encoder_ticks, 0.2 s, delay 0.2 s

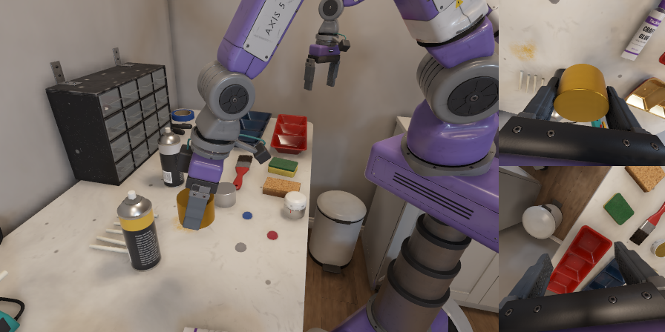R joints -25 46 -1 86 -21 58 37, 487 13 1031, 0 0 -100, 0 100 0, 94. L joints 46 20 -25 115 14 14 -22, 208 587 939, 14 22 -97, -86 52 0, 68. Torso joints 284. Camera -179 731 1267, 72 -48 -51, -54 -84 3
1762,2577,2034,3024,1813,2708,2466,94,2568,2271,1763,3357,2207,2206,1798,68,284

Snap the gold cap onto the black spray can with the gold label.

1762,2577,2034,3023,1814,2708,2466,94,2460,2306,1683,3177,2157,2371,1914,58,284
